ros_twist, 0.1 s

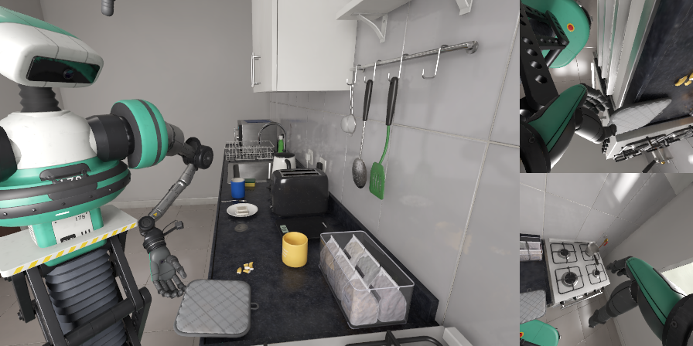R 363 45 674, 0 0 -100, 100 0 0, 96, tips 15 -12 123, 21 106 124, 4 106 125, -13 107 122, -28 104 102. L 172 193 24, 100 -9 -5, 6 5 100, 35, tips 15 -22 124, 21 -72 125, 4 -72 125, -12 -73 122, -28 -74 109. Camera 747 -151 550, -60 74 -29, 78 63 -1

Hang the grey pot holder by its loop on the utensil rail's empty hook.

right_twist: {linear: {x: 0.000, y: 0.000, z: 0.000}, angular: {x: 0.00, y: 0.00, z: 0.00}}
right_gripper: {position: 0.096}
right_thumb: {thumb_x: 0.000, thumb_y: 0.000, thumb_z: 0.000}
right_index: {index_x: 0.000, index_y: 0.000, index_z: 0.000}
right_middle: {middle_x: 0.000, middle_y: 0.000, middle_z: 0.000}
right_ring: {ring_x: 0.000, ring_y: 0.000, ring_z: 0.000}
right_little: {little_x: 0.000, little_y: 0.000, little_z: 0.000}
left_twist: {linear: {x: 0.000, y: 0.000, z: 0.000}, angular: {x: 0.00, y: 0.00, z: 0.00}}
left_gripper: {position: 0.035}
left_thumb: {thumb_x: 0.000, thumb_y: 0.000, thumb_z: 0.000}
left_index: {index_x: 0.000, index_y: 0.000, index_z: 0.000}
left_middle: {middle_x: 0.000, middle_y: 0.000, middle_z: 0.000}
left_ring: {ring_x: 0.000, ring_y: 0.000, ring_z: 0.000}
left_little: {little_x: 0.000, little_y: 0.000, little_z: 0.000}
